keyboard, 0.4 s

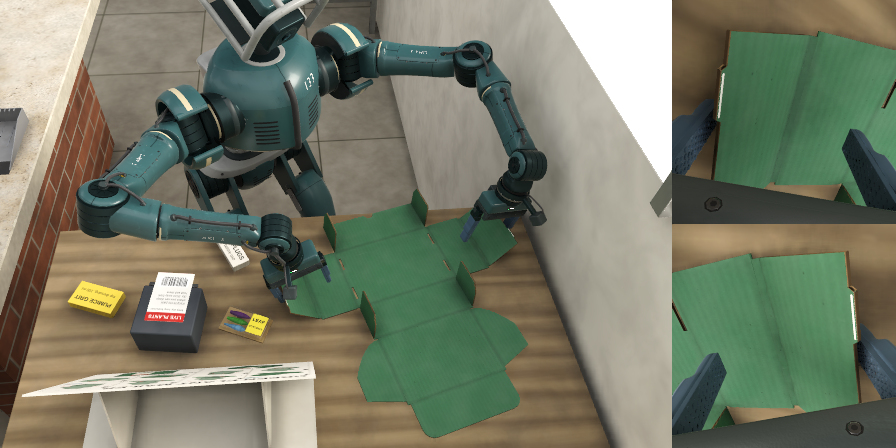R -48 1024 670, 22 97 9, -91 24 -34, 97. L 362 1024 820, -22 97 -8, -91 -24 -34, 98. Base. Camera 1061, 2 77 63, 100 -2 0

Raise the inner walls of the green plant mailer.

R> d36 r1 w13 l1 L> a35 s13 j1
